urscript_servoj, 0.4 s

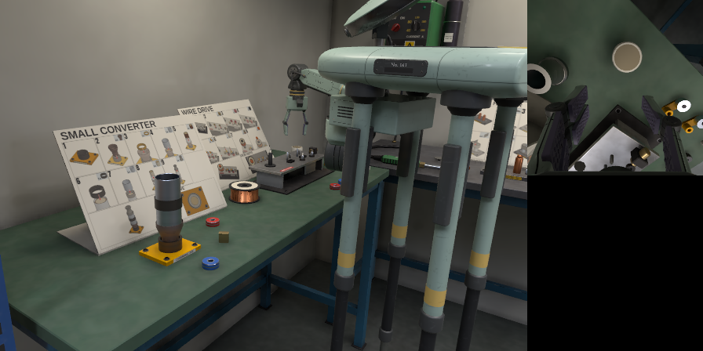R joints 71 107 -81 71 -75 104 -138, 717 -323 130, -1 1 -100, -63 -78 0, 68. Torso joints 613. Base. Camera -463 1011 449, 69 -67 -28, -69 -72 3
servoj([1.2391, 1.8695, -1.4144, 1.2455, -1.3153, 1.8176, -2.4037])
rq_move(111)
set_torso([0.613])
set_base([0.000, 0.000, 0.0000])

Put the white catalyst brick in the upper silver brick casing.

servoj([1.1726, 1.8040, -1.4916, 1.0660, -1.3979, 1.7512, -2.4357])
